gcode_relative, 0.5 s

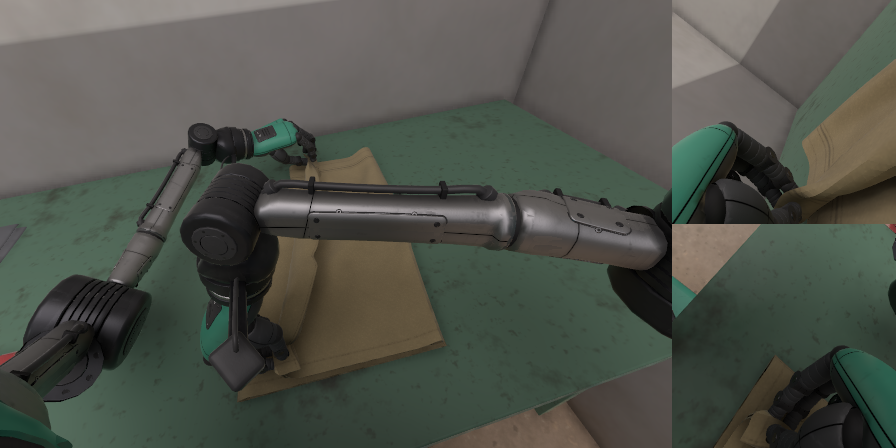R 295 167 838, 21 -35 -91, -48 77 -41, 0, tips 16 42 123, 22 57 125, 5 57 125, -13 51 122, -28 53 110. L 713 289 841, 53 -30 -79, -45 70 -56, 1, tips 15 -41 123, 21 -56 125, 4 -56 126, -12 -51 122, -28 -53 109. Base. Head 18 32. Camera 187 27 1203, 66 26 -70, 30 -95 -7

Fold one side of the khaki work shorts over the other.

T1 G91 G1 X-5.6 Y4.0 Z-5.9 A-0.5 B-0.2 C0.0 S0.0
T2 G91 G1 X-1.1 Y1.8 Z-3.8 A0.0 B0.0 C0.0 S0.0
T2 M100 (thumb) 1.2 -6.7 -3.1
T2 M100 (index) -0.5 3.0 -1.0
T2 M100 (middle) -0.1 1.5 -0.1
